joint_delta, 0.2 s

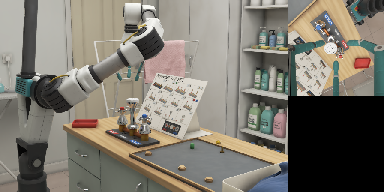R joints 135 39 -96 95 -55 102 125, 445 -94 1179, -2 9 -100, -40 91 9, 67, tips 0 -40 199, 35 20 199, -35 20 199. Torso joints 272. Base. Camera -575 -1607 1430, 58 79 -18, 81 -59 -1

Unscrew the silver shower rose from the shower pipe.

R521478469502489501515501t500500500i500500500m500500500
